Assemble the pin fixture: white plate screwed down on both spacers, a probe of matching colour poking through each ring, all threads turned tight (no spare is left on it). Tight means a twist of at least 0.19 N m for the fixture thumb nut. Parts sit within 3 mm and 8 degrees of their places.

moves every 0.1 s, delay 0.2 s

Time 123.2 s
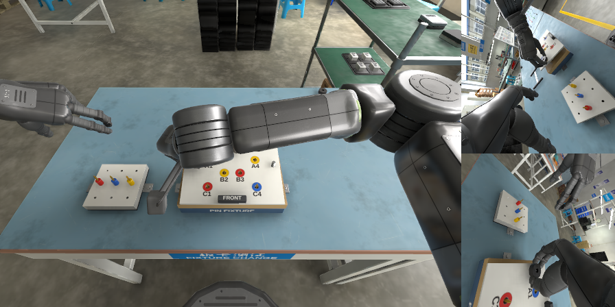C551 R476590320520594527421500561022t514527624i523564625m506564625r490543556l478542551e564546308 L419574328493591542401500485096t515512623i523394624m506394626r490460566l478461559e362542241 E500544

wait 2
Rt502507498i499496499m500497499
Rt499500500i500499500m500499500
Rt500499500i500501500m500501500
Rt500499500i500502500m500502500
Rt501499500i500503500m500503500
Rt501498500i500503500m500503500
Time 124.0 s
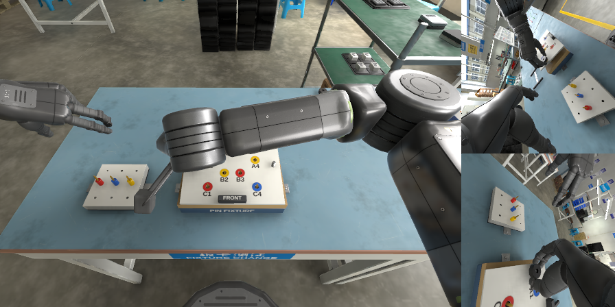C551 R476590320521594526422500563026t514525624i523566625m506566625r490543556l478542551e563546308 L419574328493591542401500485096t515512623i523394624m506394626r490460566l478461559e362542241 E500544

Rt501493500i500508500m500510500r500500503l500499503
Rm500508500r500499504
Rt500496500r500498507l501498506
hold
Rr500500504l500500503
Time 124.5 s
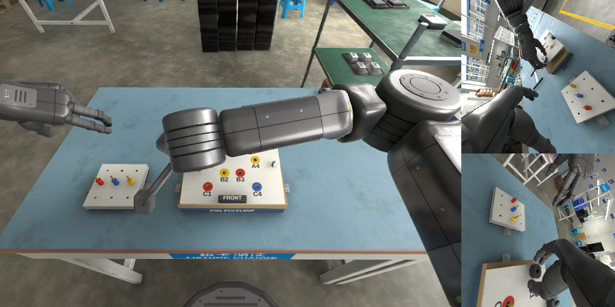C551 R476591320521594526422500563041t515519624i523574625m506575625r490541560l478540555e563546308 L419574328493591542401500485096t515512623i523394624m506394626r490460566l478461559e362542241 E500544

R501498499i501500500r500500502l500500502
R501494499r500500502
R501488499
R501483499r500500502l501500501
R501481499
